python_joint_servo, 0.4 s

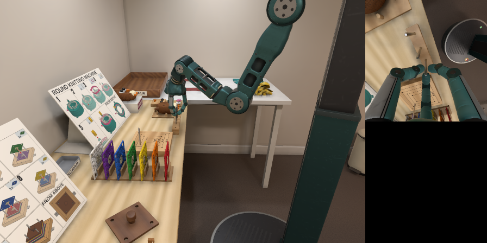R joints -5 14 110 -18 -88 -157, 495 3 93, 0 0 -100, -92 40 0, 10, tips 0 -13 152, 12 7 152, -12 7 152. Torso joints 695. Base. Camera -50 853 503, 47 -78 -41, -86 -51 -1
arm.servo_j([-0.089, 0.241, 1.927, -0.314, -1.535, -2.737])
arm.gripper.move(0.010)
arm.move_thumb(0.000, -0.013, 0.152)
arm.move_index(0.012, 0.007, 0.152)
arm.move_middle(-0.012, 0.007, 0.152)
torso.move(0.695)
base.move(0.000, 0.000, 0.000)

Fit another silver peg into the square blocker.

arm.servo_j([-0.090, 0.239, 1.924, -0.314, -1.528, -2.734])
arm.gripper.move(0.000)
arm.move_thumb(0.000, -0.007, 0.152)
arm.move_index(0.006, 0.004, 0.152)
arm.move_middle(-0.006, 0.004, 0.152)
